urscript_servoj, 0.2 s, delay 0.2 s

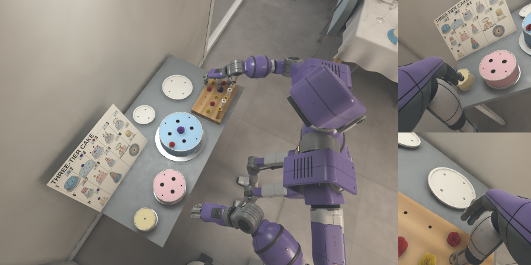R joints 24 56 -9 107 32 -61 39, 471 -388 818, 0 0 -100, 97 -25 0, 60, tips 15 9 125, 23 84 126, 7 84 125, -10 40 66. L joints -36 74 58 139 59 -64 40, 371 341 982, 0 0 -100, -100 0 0, 96, tips 15 12 123, 21 -106 124, 4 -106 125, -13 -107 122. Torso joints 443. Base. Camera 464 466 1901, 1 -44 -90, -98 -20 8
servoj([0.4121, 0.9703, -0.1652, 1.8595, 0.5572, -1.0615, 0.6856]) # right
rq_move(95) # right
set_thumb([0.015, 0.009, 0.125]) # right
set_index([0.023, 0.084, 0.126]) # right
set_middle([0.007, 0.084, 0.125]) # right
set_ring([-0.010, 0.040, 0.066]) # right
servoj([-0.6240, 1.2950, 1.0067, 2.4305, 1.0353, -1.1124, 0.7012]) # left
rq_move(0) # left
set_thumb([0.015, 0.012, 0.123]) # left
set_index([0.021, -0.106, 0.124]) # left
set_middle([0.004, -0.106, 0.125]) # left
set_ring([-0.013, -0.107, 0.122]) # left
set_torso([0.443])
set_base([0.000, 0.000, 0.0000])

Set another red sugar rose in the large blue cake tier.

servoj([0.4174, 0.9585, -0.1943, 1.7973, 0.5444, -1.0023, 0.6725]) # right
set_thumb([0.015, 0.009, 0.124]) # right
set_middle([0.007, 0.085, 0.125]) # right
set_ring([-0.010, 0.041, 0.066]) # right
servoj([-0.6244, 1.2961, 1.0061, 2.4304, 1.0342, -1.1128, 0.7021]) # left
